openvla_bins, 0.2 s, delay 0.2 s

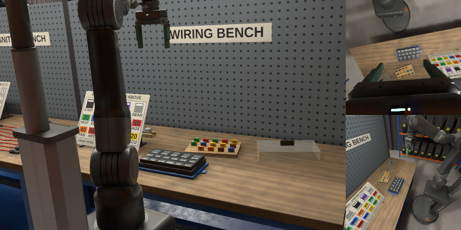R -70 -255 1309, 6 96 27, -83 -10 55, 110. Base. Camera 659, -6 -96 -27

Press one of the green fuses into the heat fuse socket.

127 128 128 128 128 128 255 153 144 134
